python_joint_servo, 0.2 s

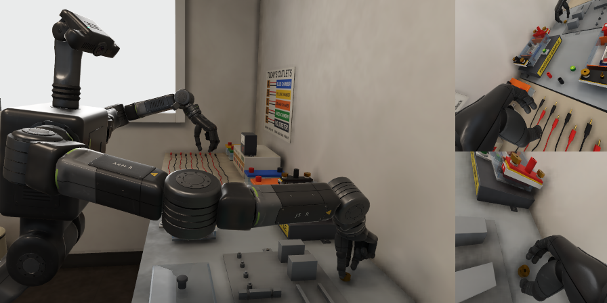R joints 86 27 -76 39 100 -58 -40, 704 -227 32, 0 0 -100, 72 70 0, 37, tips 15 21 124, 24 73 125, 6 73 125, -10 40 66, -21 39 59. L joints 83 93 -60 107 106 -69 -16, 417 432 192, 0 0 -100, -86 51 -1, 30, tips 15 -24 124, 24 -70 126, 7 -70 125, -10 -40 66, -21 -39 60. Torso joints 221. Base. Camera 326 -903 442, 13 97 -19, 99 -13 3
right.servo_j([1.493, 0.466, -1.330, 0.685, 1.737, -1.009, -0.691])
right.gripper.move(0.037)
right.move_thumb(0.015, 0.021, 0.124)
right.move_index(0.024, 0.073, 0.125)
right.move_middle(0.006, 0.073, 0.125)
right.move_ring(-0.010, 0.040, 0.066)
right.move_little(-0.021, 0.039, 0.059)
left.servo_j([1.441, 1.622, -1.045, 1.861, 1.843, -1.211, -0.284])
left.gripper.move(0.030)
left.move_thumb(0.015, -0.024, 0.124)
left.move_index(0.024, -0.070, 0.126)
left.move_middle(0.007, -0.070, 0.125)
left.move_ring(-0.010, -0.040, 0.066)
left.move_little(-0.021, -0.039, 0.060)
torso.move(0.221)
base.move(0.000, 0.000, 0.000)

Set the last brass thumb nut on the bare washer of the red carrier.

right.servo_j([1.473, 0.466, -1.324, 0.683, 1.738, -0.994, -0.702])
right.gripper.move(0.032)
right.move_thumb(0.015, 0.025, 0.124)
right.move_index(0.024, 0.068, 0.125)
right.move_middle(0.006, 0.068, 0.125)
right.move_ring(-0.010, 0.040, 0.065)
left.servo_j([1.441, 1.621, -1.045, 1.861, 1.843, -1.211, -0.283])
left.move_ring(-0.010, -0.040, 0.065)
left.move_little(-0.021, -0.039, 0.059)
